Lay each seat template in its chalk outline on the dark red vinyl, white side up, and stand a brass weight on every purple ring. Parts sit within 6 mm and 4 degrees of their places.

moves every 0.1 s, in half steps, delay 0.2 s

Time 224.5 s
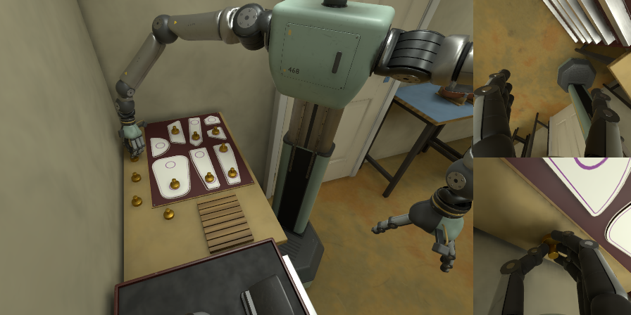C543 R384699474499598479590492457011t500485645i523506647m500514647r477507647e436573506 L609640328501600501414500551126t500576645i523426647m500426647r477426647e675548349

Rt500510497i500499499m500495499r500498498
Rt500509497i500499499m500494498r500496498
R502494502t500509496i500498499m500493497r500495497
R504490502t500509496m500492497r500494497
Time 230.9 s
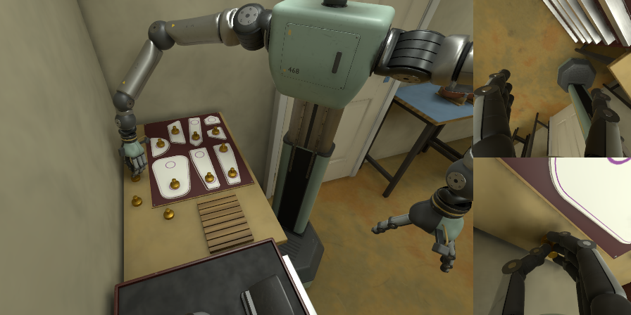C543 R395698442499598478590491457002t500489644i523501643m500509646r477506646e434576499 L609640328501600501414500551126t500576645i523426647m500426647r477426647e675548349

R528454519502500500500
R558444535t500511495m500491497
R588454554504500498500t500512494i500499500m500490496r500490496
R609478568506500497500t500514493i500498499r500489495
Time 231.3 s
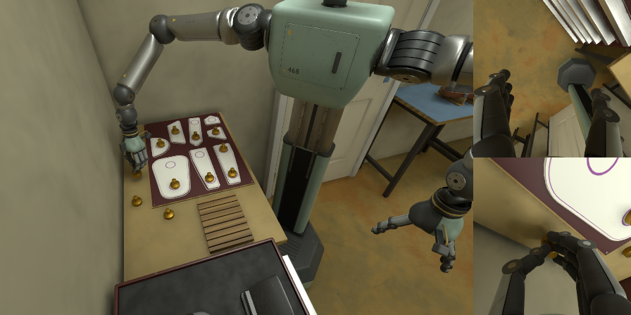C543 R400689446499598479590492457002t500489644i523501644m500509646r477506646e436569507 L609640328501600501414500551126t500576645i523426647m500426647r477426647e675548349

R615500569506500497500t500515493m500489495
R607516564504500498500i500498499r500488495
R572530543502500498500
R534536521
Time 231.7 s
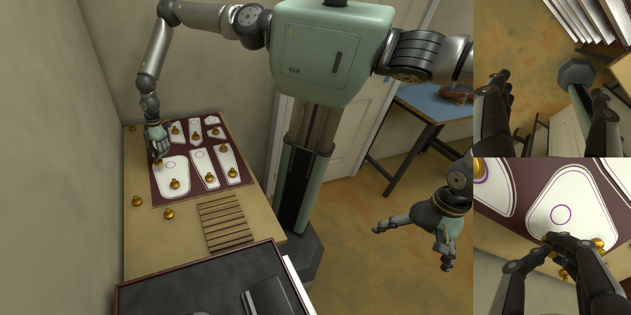C543 R424688460500599483590493457001t500490644i523499643m500509646r477506647e441559518 L609640328501600501414500551126t500576645i523426647m500426647r477426647e675548349

R513524507
R502508504
hold
hold
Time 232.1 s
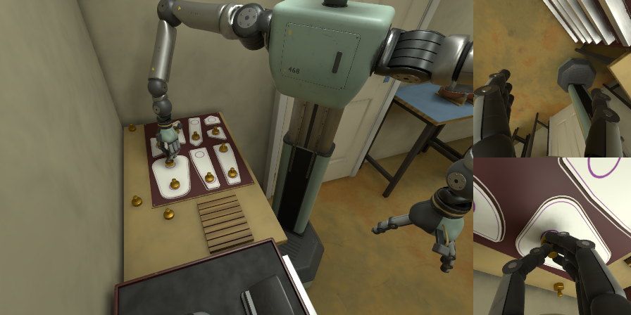C543 R428694463501599484590492457001t500490644i523499643m500509646r477506647e441561517 L609640328501600501414500551126t500576645i523426647m500426647r477426647e675548349

R504504502t500511495m500491496r500491496
R504510500t500504499m500497499r500497499
R504510500t500499500m500501500r500501500
R502506502i500501500
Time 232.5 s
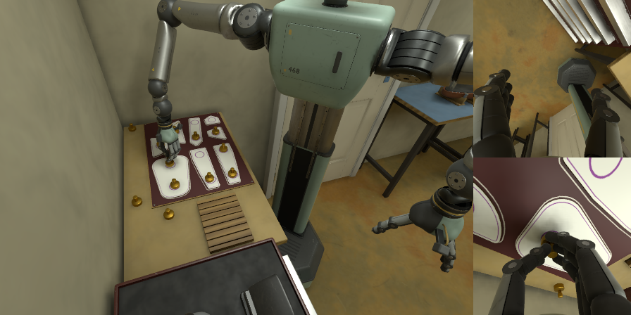C543 R428695463501599484590492457002t500489644i523499643m500509646r477506647e440562516 L609640328501600501414500551126t500576645i523426647m500426647r477426647e675548349

R502504502t500499499i500502500m500501500r500501500
Rm500501500r500501500
Rt500497500i500504501m500503500r500503500
R500494502t500492500i500511502m500507500r500509499
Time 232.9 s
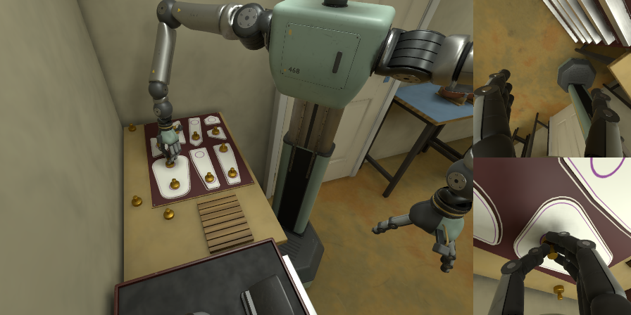C543 R428696463501599483590492457005t500487644i523500642m500510646r477508647e440562516 L609640328501600501414500551126t500576645i523426647m500426647r477426647e675548349

R500468502t500487501i500517503m500510500r500515499
R497442492t500488501i500517503m500509500
R483446453t500494501i500512502m500506500r500507500
R463462411498500500500t500499500i500507501
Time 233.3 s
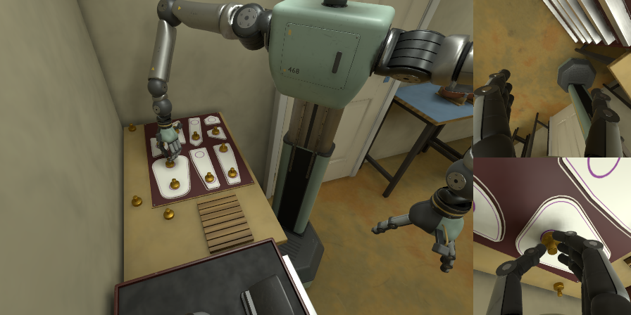C543 R428690462501599483590492457024t500477644i523515645m500519646r477521646e441559518 L609640328501600501414500551126t500576645i523426647m500426647r477426647e675548349

R451480384
R446492377498500502500
R448500378496500502500
R451504382496500502500i500501500e474552412
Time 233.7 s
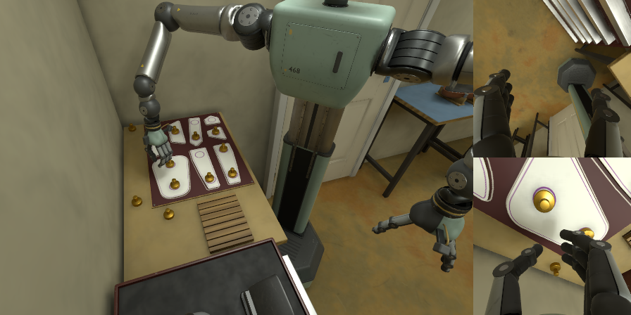C543 R418685439500598482590492457029t500476645i523522646m500522646r477523646e436567508 L609640328501600501414500551126t500576645i523426647m500426647r477426647e675548349

R453512388496500502500e477546402
R456520396
R471532430498500502500
R487536465
